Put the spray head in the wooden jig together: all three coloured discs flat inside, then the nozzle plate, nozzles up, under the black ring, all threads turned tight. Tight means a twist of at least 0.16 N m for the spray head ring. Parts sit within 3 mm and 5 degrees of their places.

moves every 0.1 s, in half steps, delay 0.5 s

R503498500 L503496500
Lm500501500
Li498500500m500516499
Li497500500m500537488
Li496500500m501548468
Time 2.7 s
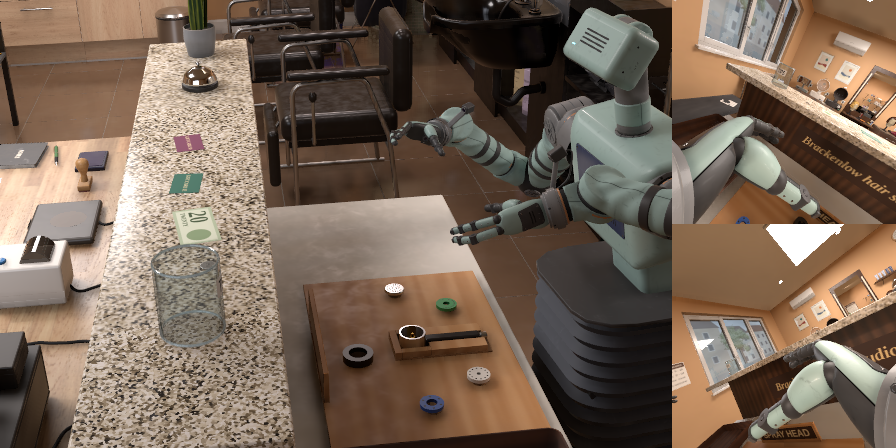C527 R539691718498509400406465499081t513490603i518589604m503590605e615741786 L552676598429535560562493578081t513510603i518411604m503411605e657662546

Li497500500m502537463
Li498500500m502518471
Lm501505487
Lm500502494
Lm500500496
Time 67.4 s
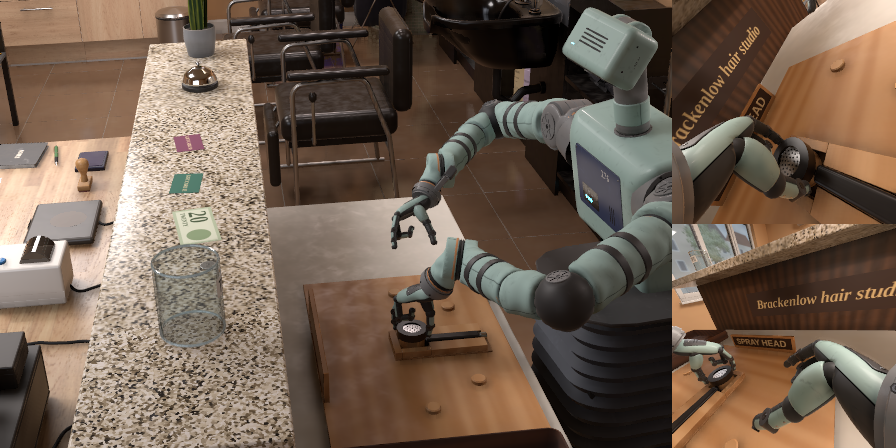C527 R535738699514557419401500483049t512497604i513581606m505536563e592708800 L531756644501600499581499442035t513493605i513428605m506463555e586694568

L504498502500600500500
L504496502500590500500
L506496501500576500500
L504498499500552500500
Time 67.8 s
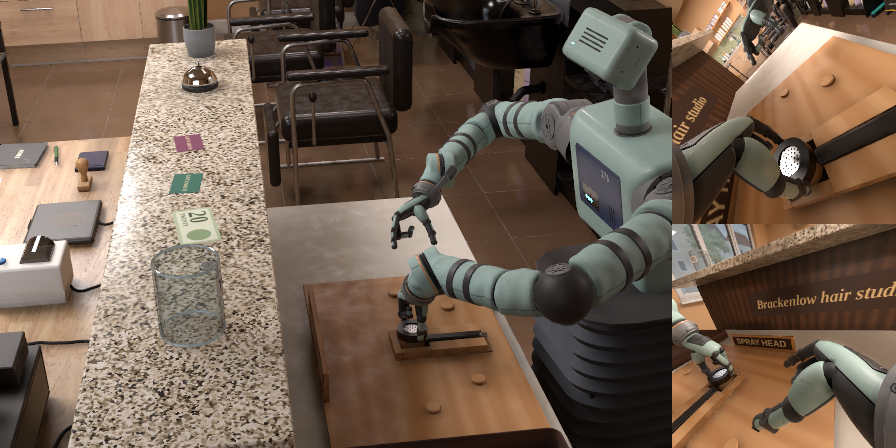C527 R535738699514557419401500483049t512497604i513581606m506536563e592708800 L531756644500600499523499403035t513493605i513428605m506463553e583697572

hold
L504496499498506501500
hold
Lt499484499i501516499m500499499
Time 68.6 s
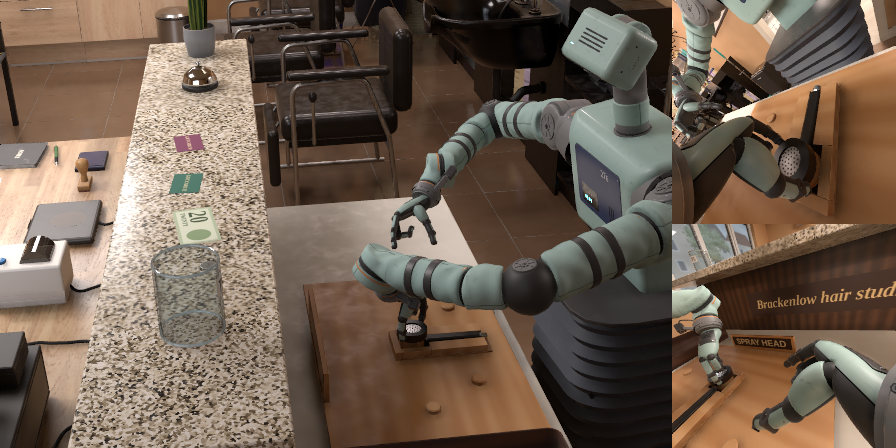C527 R535738699514557419401500483049t512497604i513581606m505536563e592708800 L531756644500600500442500419036t513494605i513429605m506463553e575700587

L503496500500478500500t500502500i500498500
L503498500500454500500t500503500i500497500e515496465
L503498498500432500500t500508500i500492500m500500504
L503498498500414500500m500500505
L503496498500404500500t500504500m500500505
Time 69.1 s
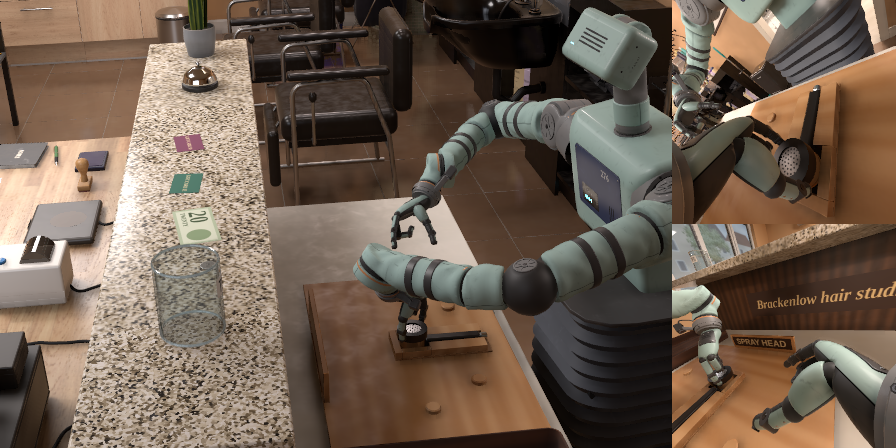C527 R535738699514557419401500483049t512497604i513581606m505536563e592708800 L531756644500600500443500418038t513496605i513427605m506463553e575700587

L502496499501402502500i500499500m500500505
L501498502501406502500m500500504
L503498500501410502500
L504496499500410500500e507498492
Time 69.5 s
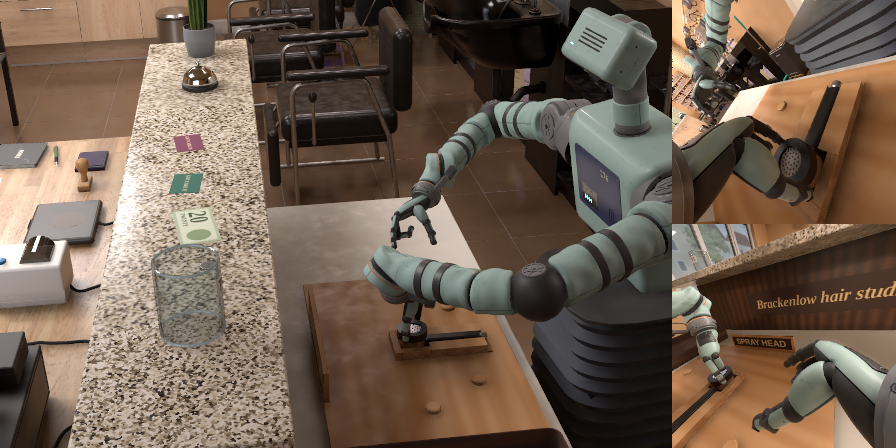C527 R535738699514557419401500483049t512497604i513581606m506536563e592708800 L531756644500600499481499402047t513501605i513421605m506463555e581699576

L503496500503406500500
L499496498501400502500m500500501
L499496498500400503500
L499496498500400503500
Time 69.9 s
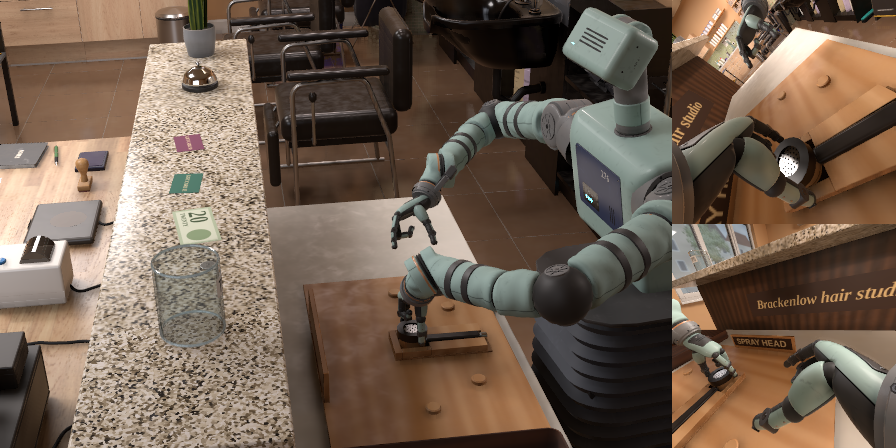C527 R535738699514557419401500483049t512497604i513581606m506536563e592708800 L531756644501600499551498414050t513503605i513418605m506464561e584690568

L500498500498400501500
L502498499497406500500e460502568
L502496499497422500500
L502496499498444501500
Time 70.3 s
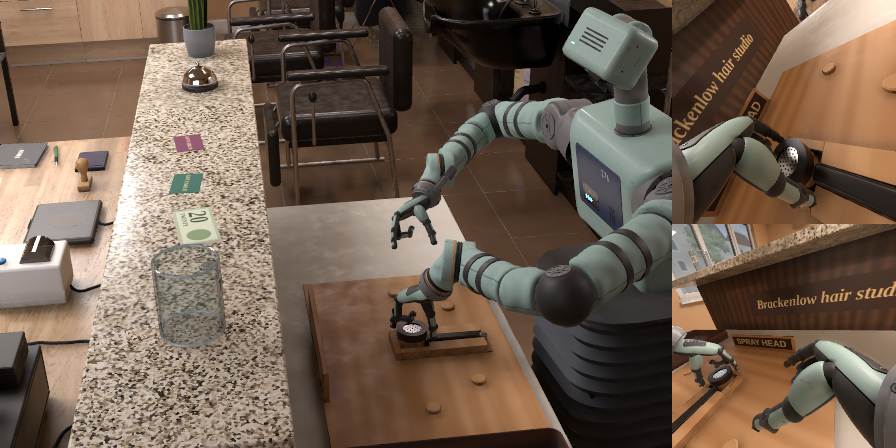C527 R535738698514557419401500483049t512497604i513581606m505536563e592708800 L531756644501600500595499469050t513503605i513418605m506463562e583696571

L503496498498472501500
hold
L502498499
hold
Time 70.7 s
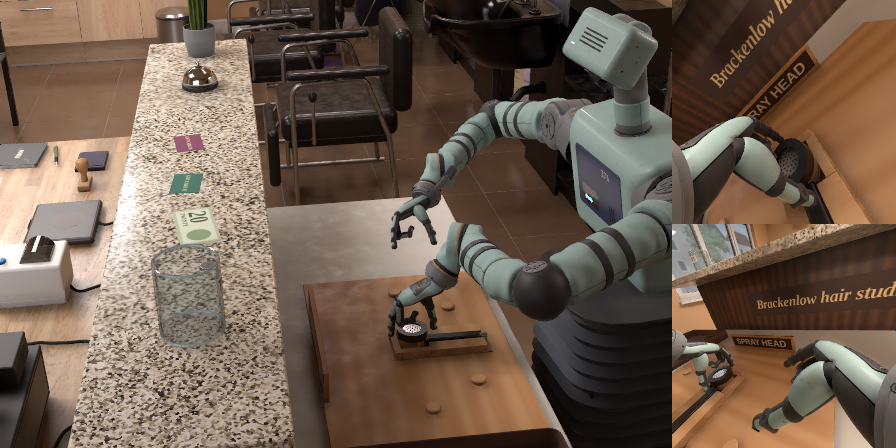C527 R535738699514557419401500483049t512497604i513581606m505536563e592708800 L531756644500600501592499539050t513503605i513418605m506463562e576697584

Lt500496500i500505500
hold
Lt500496500i500505500
Lt500496500i500504500
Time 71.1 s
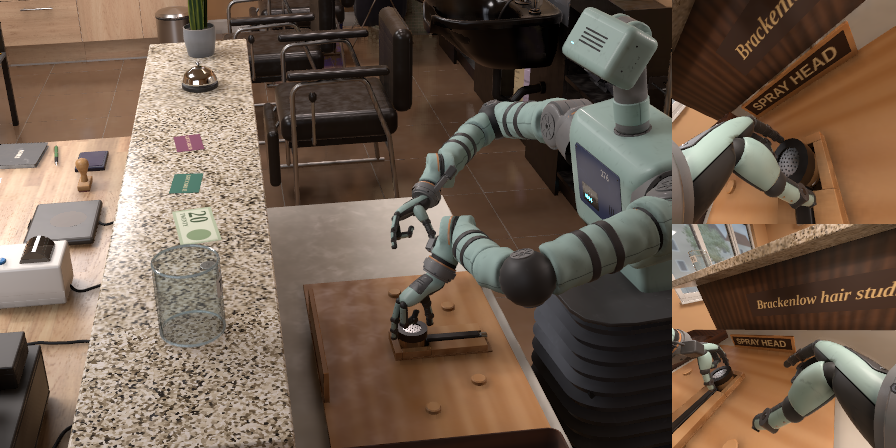C527 R535738699514557419401500483049t512497604i513581606m506536563e592708800 L531756644500600500583500555050t513503605i513418605m506463562e574696587

Lt500496500i500505500
hold
Lt500497500i500505500
Lt500497500i500499500
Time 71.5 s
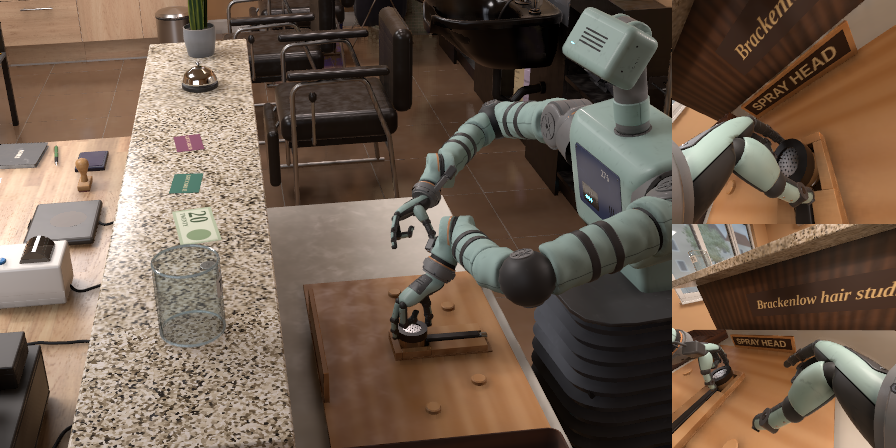C527 R535738699514557419401500483049t512497604i513581606m505536563e592708800 L531756644500600500584500555041t513498605i513425605m506463562e574696587

hold
Lt500497500i500506500m500500499
Lt501490500i501513500m500500497
Lt501485499i501519498
L503496498500512500500t501485499m500500497
L504496499500538500500t501483499i501517498m500500497
L503496500500564500500
L504498499500586500500m500500497
L503498498500596500500
L503498498502600499500e535484444
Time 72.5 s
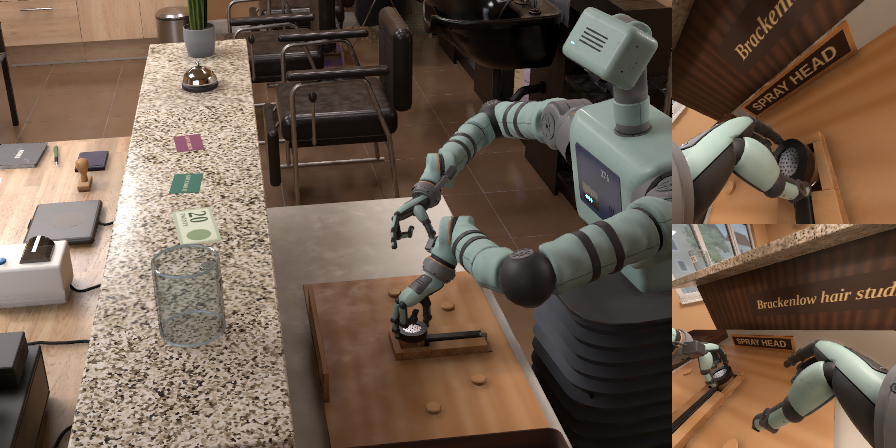C527 R535738699514557419401500483049t512497604i513581606m505536563e592708800 L531756644500600500584500554036t513494605i513429605m506463560e574697586

L503498498502600499500t499483498m500500498
L503498498502602499500
L503498498502600499500
L500498497501596502500m500499498
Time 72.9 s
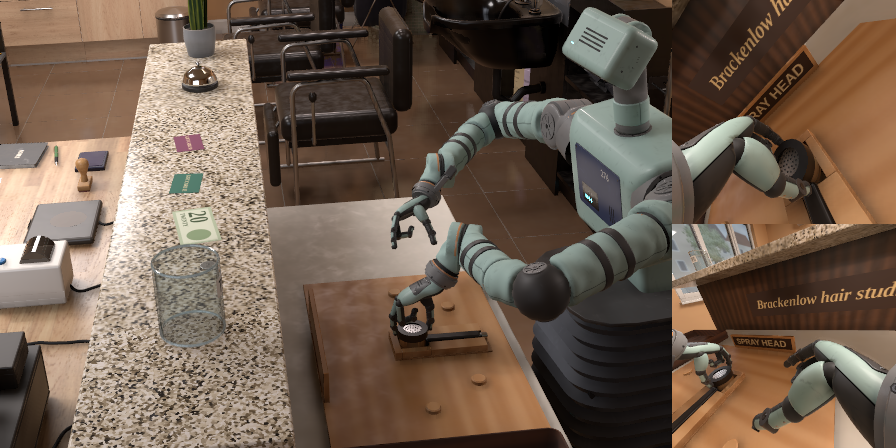C527 R535738699514557419401500483049t512497604i513581606m505536563e592708800 L531756644500600500600500503036t513494605i512429605m506463557e582698574

L500498497500594500500
L500496497502596499500
L503496500503600498500
L503496500502602499500
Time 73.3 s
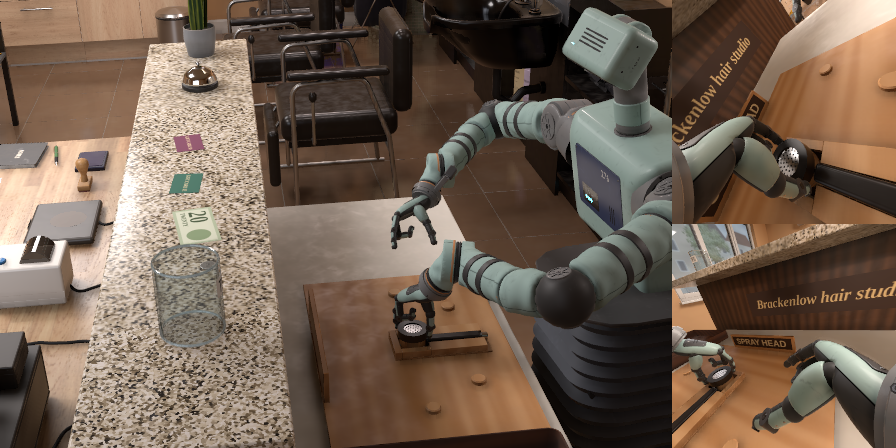C527 R535738699514557419401500483049t512497604i513581606m506536563e592708800 L531756644501600499574498433035t513493605i512428605m506463555e585692568

L503496500500596497500
L506496501499582498500
L504496502500562500500
L503496500500532500500
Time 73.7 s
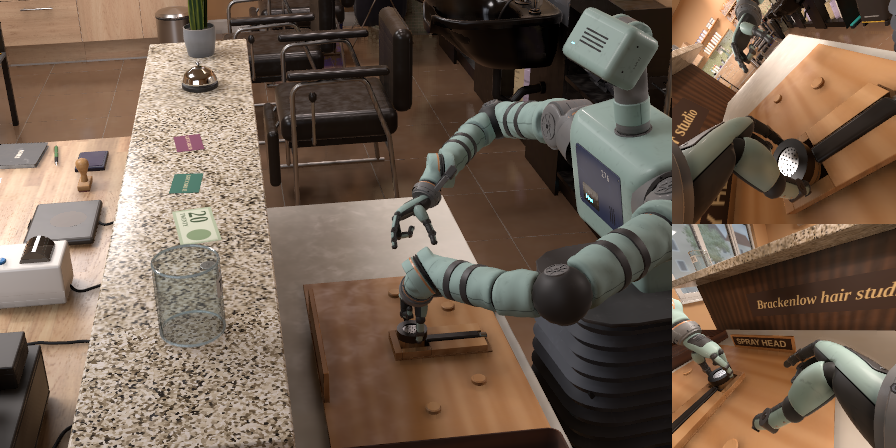C527 R535738699514557419401500483049t512497604i513581606m505536563e592708800 L531756644500600499511499401036t513494605i513428605m506462553e582698573

hold
L504496499
hold
Lt499490500i501510500
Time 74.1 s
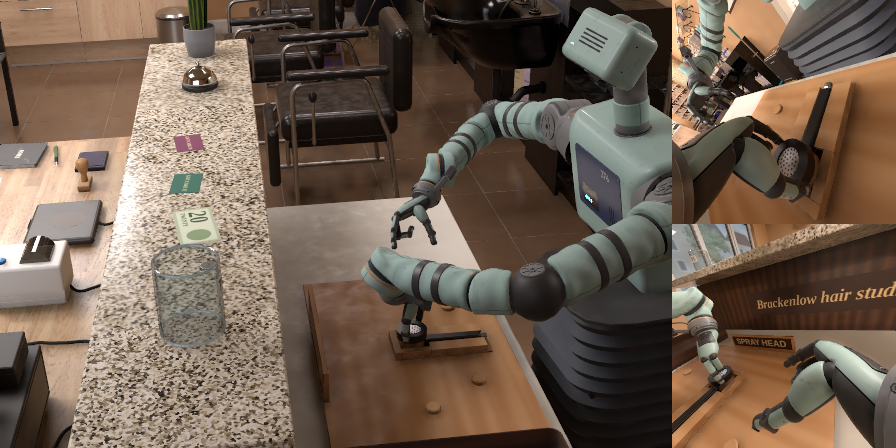C527 R535738699514557419401500483049t512497604i513581606m505536563e592708800 L531756644500600500447500415036t513494604i512429605m506462553e575700586

L504496499499498498500t500498500i500502500
L504496499500496500500t500501500i500499500
L502496499500496500500t500501500i500498500
L502496499500486500500t500501500i500498500
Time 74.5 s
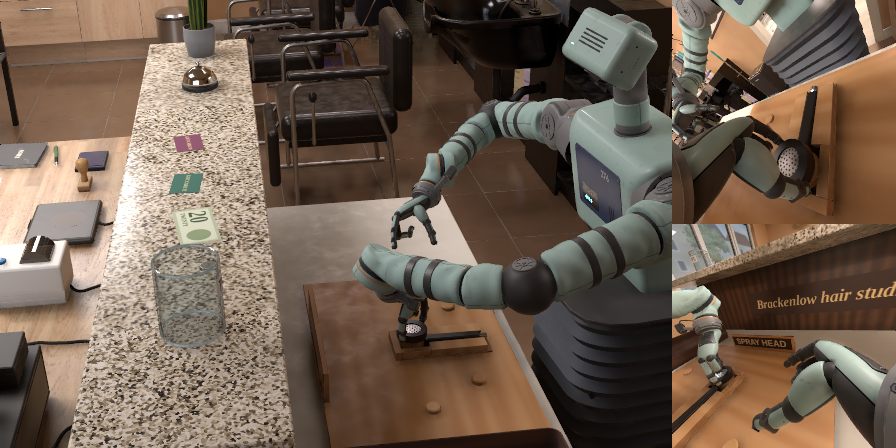C527 R535738699514557419401500483049t512497604i513581606m506536563e592708800 L531756644500600500440500420036t513494604i512429605m506462553e575700587

L502496499500462500500t500502500i500497500
L502498499500436500500t500507500i500493500m500501503e524496450
L502498499500416500500t500507500i500492500m500501506
L502498499501404502500t500505500m500502506
L500498497501400502500i500498500m500500505
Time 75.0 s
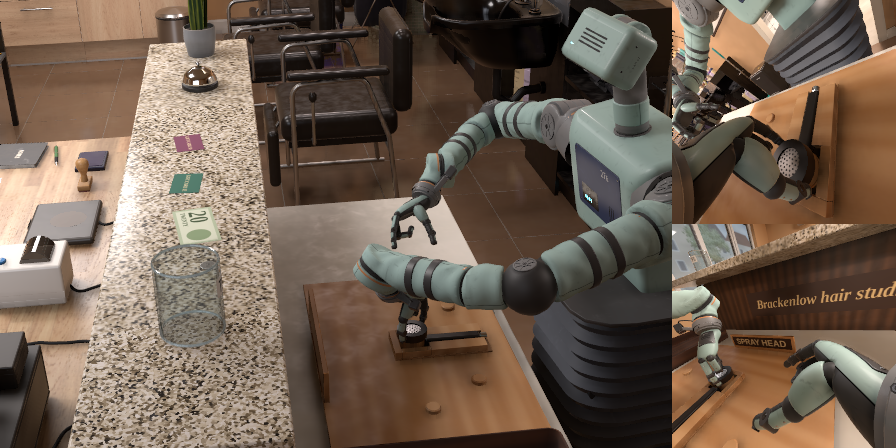C527 R535738699514557419401500483049t512497604i513581606m505536563e592708800 L531756644500600500443500418039t513496604i513427605m506462553e575700586

L500496497500400500500m500500504
L503496500500406500500
L506496501501412502500e505484491
L504498502501408502500e504528499
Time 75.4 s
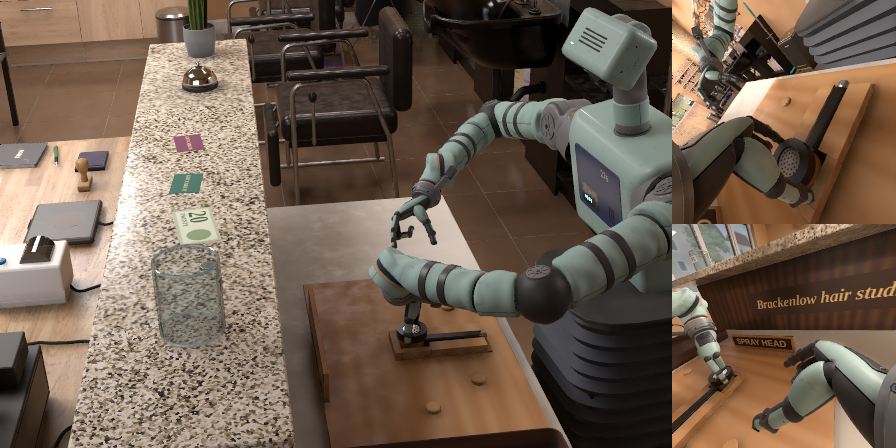C527 R535738699514557419401500483049t512497604i513581606m505536563e592708800 L531756644501600499493499400049t512503604i512419605m506463557e582698573

L499496498501400502500
L498494497501396502500m500500501
L499496498500396503500
L500496500498398501500
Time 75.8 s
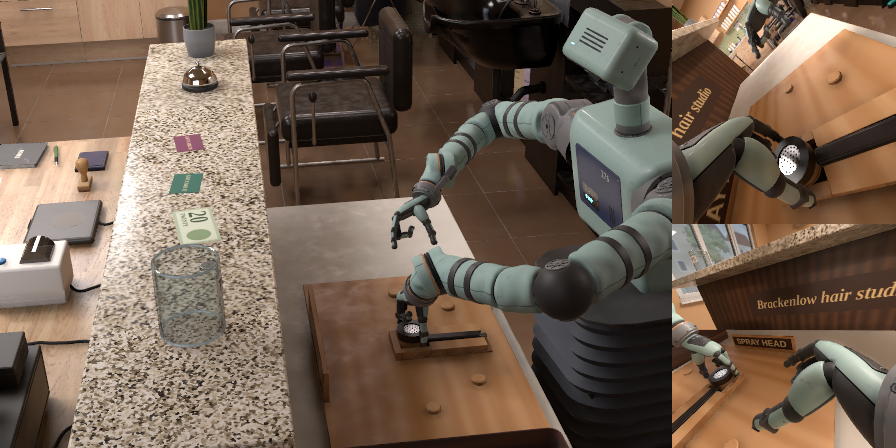C527 R535738699514557419401500483049t512497604i513581606m505536563e592708800 L531756644501600499561498421050t513504604i512418605m506464561e585690568

L502496499498400501500e456502570
L502496499497412500500
L502496499497432500500
L503498498497462500500
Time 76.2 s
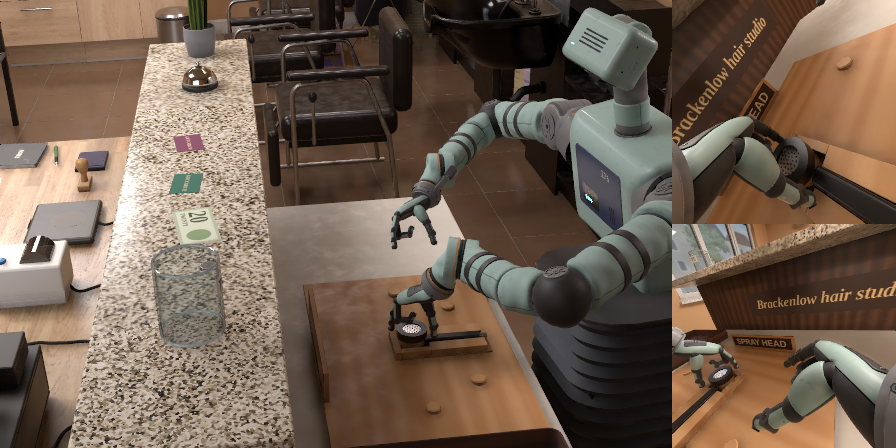C527 R535738698514557419401500483049t512497604i513581606m505536563e592708800 L531756644501600501599499484050t513504604i512418605m506464562e582697573

L503498498497486500500
hold
L502496499500500500500
Lt500497500i500503500
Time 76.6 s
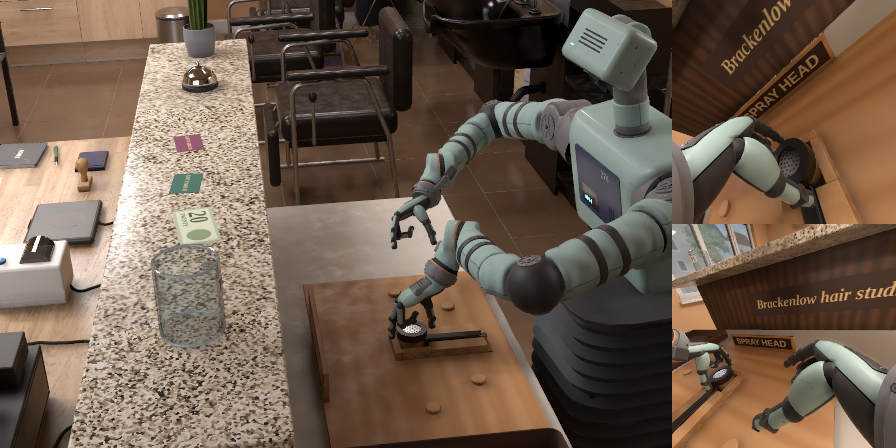C527 R535738699514557419401500483049t512497604i513581606m506536563e592708800 L531756644500600501586499550050t513504604i512418605m506464563e574696587

L503498500t500495500i500505500
L506498501t500495500
Lt500495500i500505500
Lt500496500i500505500
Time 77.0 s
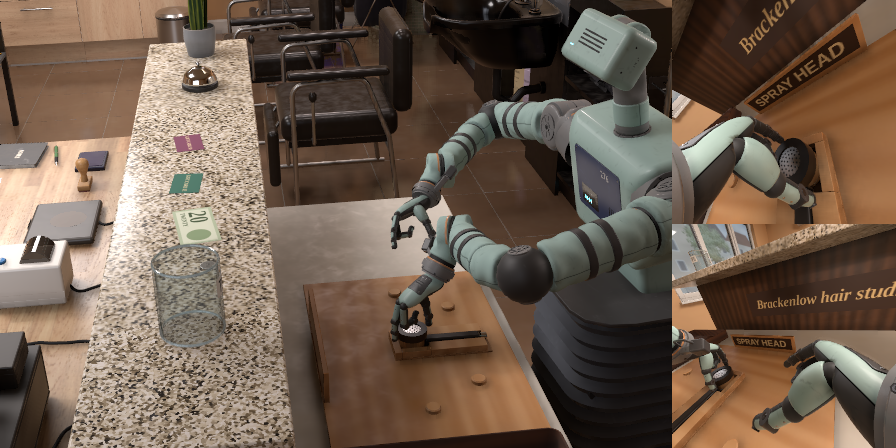C527 R535738699514557419401500483049t512497604i513581606m505536563e592708800 L531756644500600500580500560050t513504604i512418605m506464563e573695588

Lt500496500i500505500
Lt500496500i500499500
Lt500496500i500499500
Lt500501500i500501500
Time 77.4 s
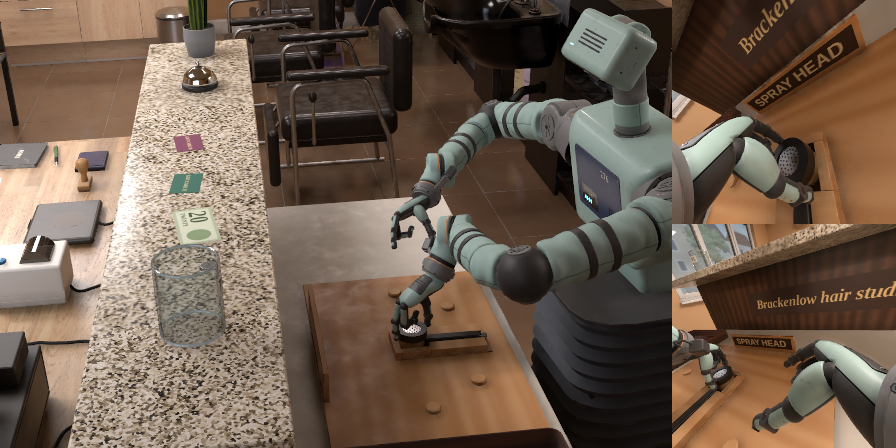C527 R535738699514557419401500483049t512497604i513581606m505536563e592708800 L531756644500600500580500560041t513498605i512424605m506464563e573695589

Lt500495500i500508500m500500499
L502496499500504500500t501489500i501515500m500500497
L502498499500528500500t501484499i501519499
L503498500500556500500m500500497
L503498500500580500500t501483499m500500497
L503498500503596500500i502517499e542504431
L504498499503604500500m500500497
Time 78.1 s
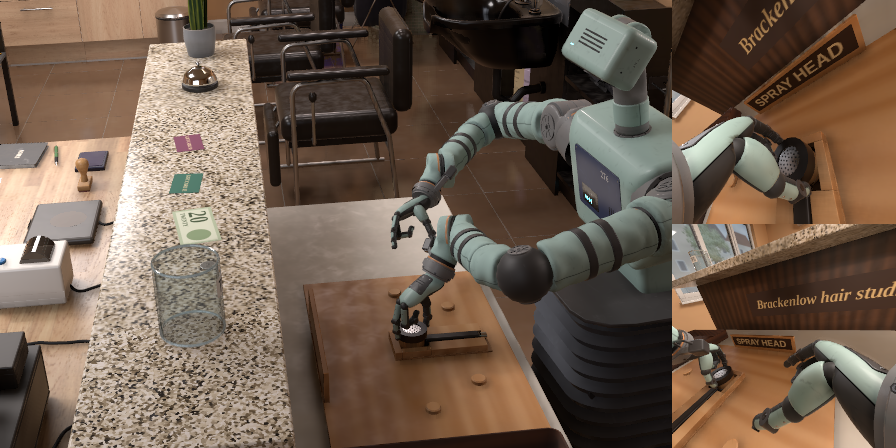C527 R535738699514557419401500483049t512497604i513581606m506536563e592708800 L531756644500600500581500559036t513494605i512426605m506464562e573696588

L504498499500604500500
L503498500500602500500
L503498500502600499500t500484498i502518498m500500498
L503498500502598499500
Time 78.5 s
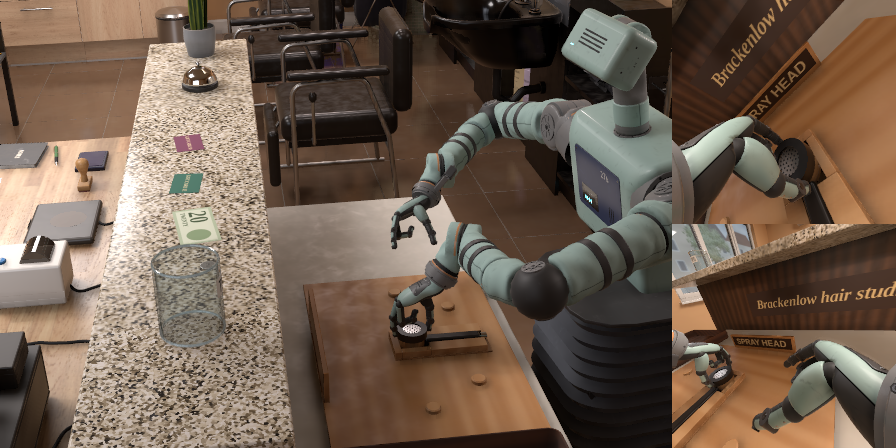C527 R535738698514557419401500483049t512497604i513581606m505536563e592708800 L531756644501600500600499506035t513493605i511427605m506464558e580698576

L500498500500596500500
L499498498501596502500i502517499m500499498
L502496499503602500500
L503496500502596499500
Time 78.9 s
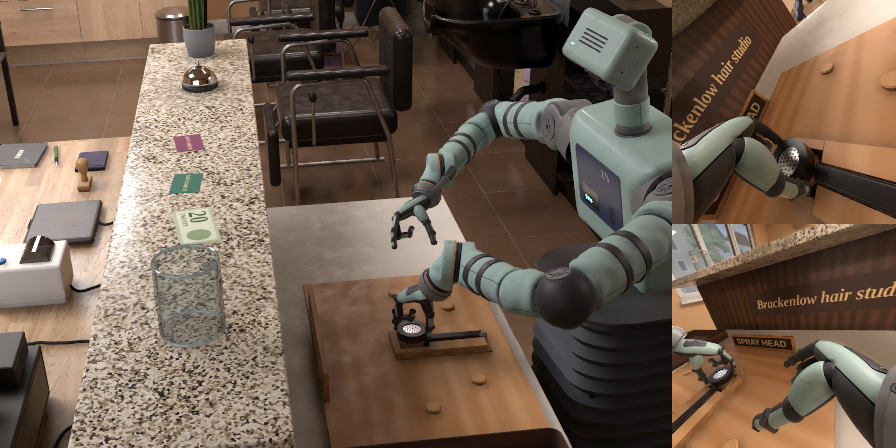C527 R535738698514557419401500483049t512497604i513581606m505536563e592708800 L531756644501600499575499434035t512493605i512427605m506464556e585693568

L504498502500580500500
L504496502500550500500
L504496502500520500500
L504496499498506501500
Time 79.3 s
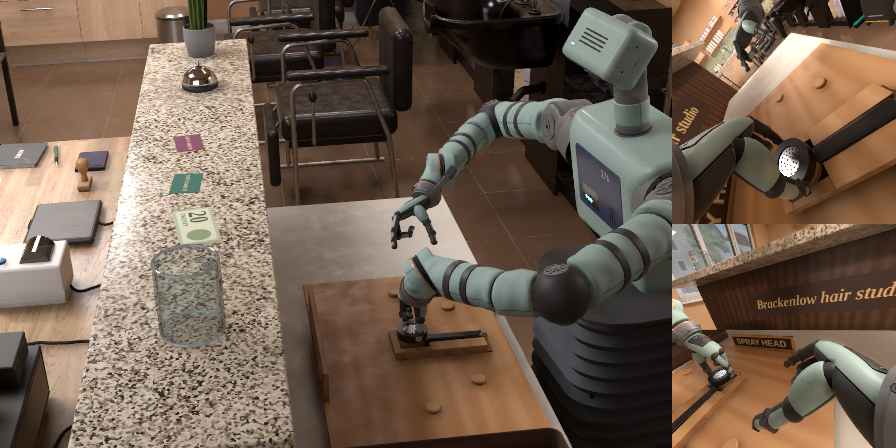C527 R535738699514557419401500483049t512497604i513581606m506536563e592708800 L531756644500600499512499401036t513493605i512428605m506463553e583696572

hold
Lt500482498
L503496500500508500500t500478498i502520498
L503496500500518500500
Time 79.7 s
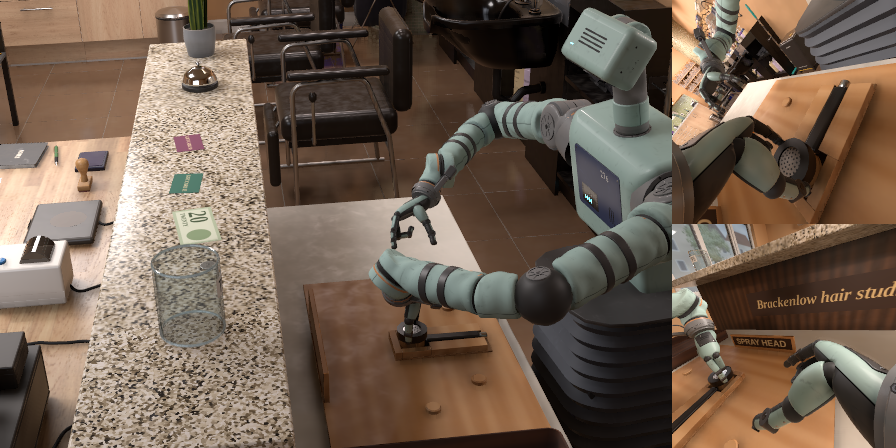C527 R535738699514557419401500483049t512497604i513581606m506536563e592708800 L531756644501600501473501404036t513494604i513429605m506463553e579700579

L503496500500524500500
L503498500500524500500
L503498500498524501500t500478497
L504496499498524501500
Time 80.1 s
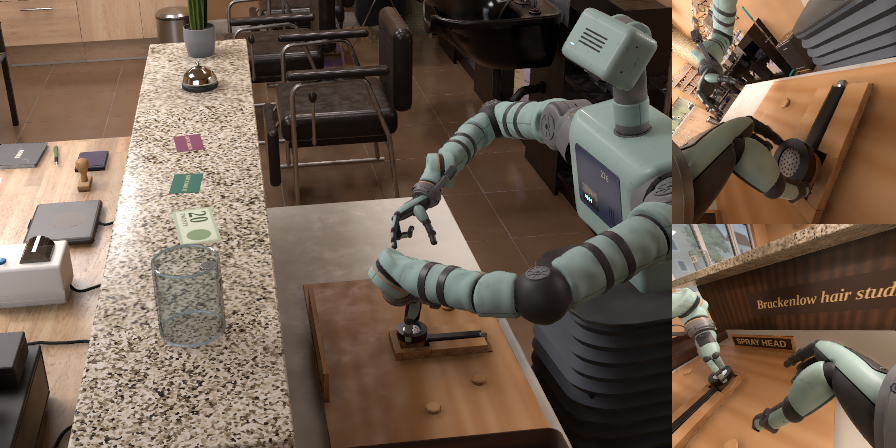C527 R535738699514557419401500483049t512497604i513581606m506536563e592708800 L531756644500600500470500405036t513494604i512429605m506463553e578700580

L504496499500524500500
L503498500500526500500
L503498500500526500500
L504496499500526500500
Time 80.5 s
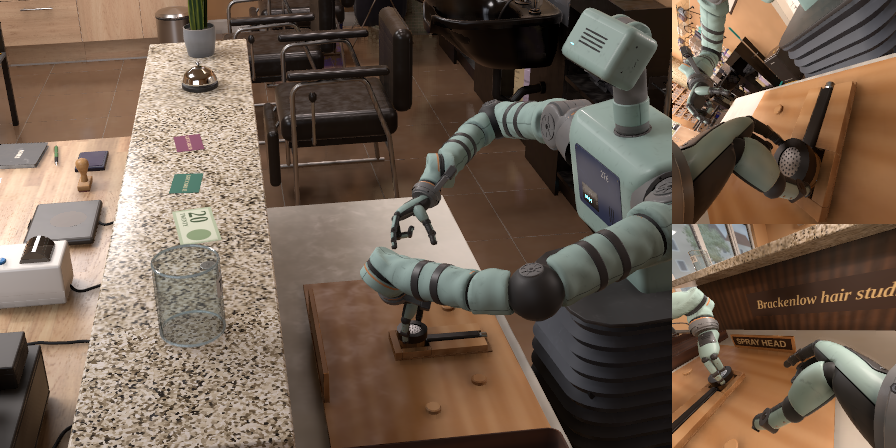C527 R535738699514557419401500483049t512497604i513581606m506536563e592708800 L531756644500600500454500411036t513494605i513429606m506463553e576700584

L504496499498526501500
L504498499498524501500
L504496499500520500500t496478497i503520497
L504496499500514500500
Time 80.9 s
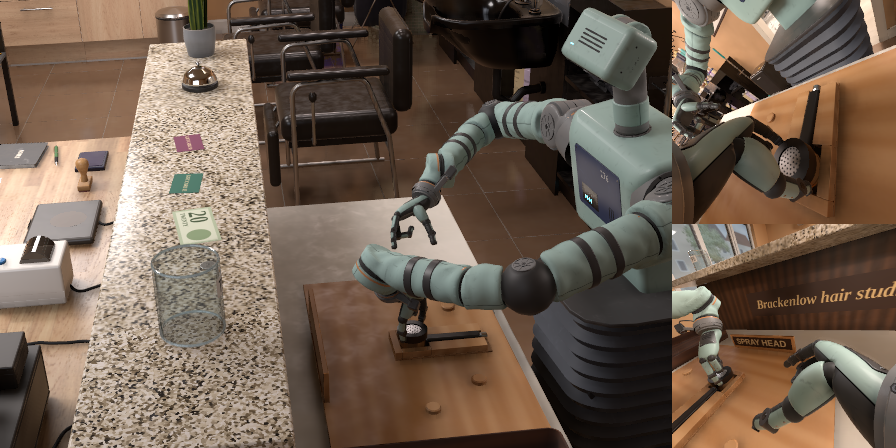C527 R535738699514557419401500483049t512497604i513581606m505536563e592708800 L531756644500600500438500421036t515494605i512429606m506463553e574700589

L504498499500510500500
L503496498500510500500t494479497e497508515
L504496499498510501500
L504498499498510501500
